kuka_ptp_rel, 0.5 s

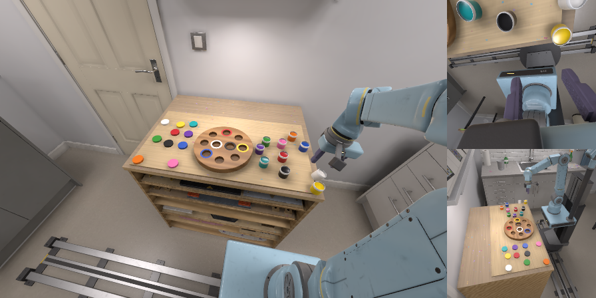R joints 2 0 -9 121 -9 73 -36, 388 -30 192, 0 17 -99, 0 -99 -17, 51. Torso joints 455. Base. Camera 19 199 583, 67 12 -73, 18 -98 0

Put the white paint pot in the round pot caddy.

PTP_REL {A1 9.77, A2 16.00, A3 -3.58, A4 -4.23, A5 14.60, A6 -4.23, A7 -20.82}
